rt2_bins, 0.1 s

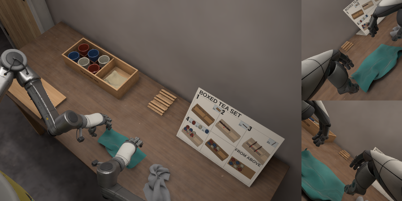R 559 -121 101, 39 5 -92, 90 19 39, 59, tips 12 13 134, 25 88 135, 6 89 135, -11 89 131. L 539 64 96, 5 -1 -100, -97 23 -5, 56, tips 13 -15 134, 25 -87 135, 7 -87 136, -11 -88 132. Base. Camera 230 -558 1300, 41 38 -83, 66 -75 -2

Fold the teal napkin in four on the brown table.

0 128 128 128 128 128 128 109 128 128 128 128 128 128 128 128 128 128 128 128 132 130 126 128 128 138 145 128 129 128 128 128 128 128 128 128 128 128 128 128 128 128
